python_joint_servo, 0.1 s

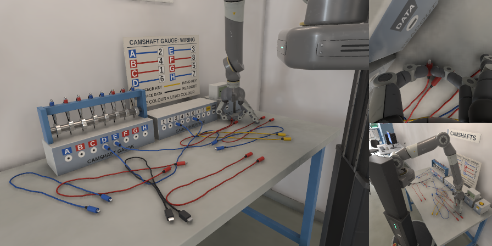R joints 52 66 -11 99 32 13 82, 312 -490 860, 1 -14 -99, -100 -9 1, 4, tips 0 -17 158, 30 112 167, 0 10 160, -30 116 164. Torso joints 986. Base. Camera 230 698 1255, 25 -91 -33, -97 -25 -4
arm.servo_j([0.899, 1.148, -0.200, 1.723, 0.555, 0.223, 1.426])
arm.gripper.move(0.004)
arm.move_thumb(0.000, -0.017, 0.158)
arm.move_index(0.030, 0.112, 0.167)
arm.move_middle(0.000, 0.010, 0.160)
arm.move_ring(-0.030, 0.116, 0.164)
torso.move(0.986)
base.move(0.000, 0.000, 0.000)

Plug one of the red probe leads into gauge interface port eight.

arm.servo_j([0.914, 1.120, -0.189, 1.753, 0.556, 0.211, 1.415])
arm.gripper.move(0.000)
arm.move_thumb(0.000, -0.006, 0.151)
arm.move_index(0.030, 0.104, 0.172)
arm.move_middle(0.000, -0.008, 0.149)
arm.move_ring(-0.030, 0.108, 0.169)
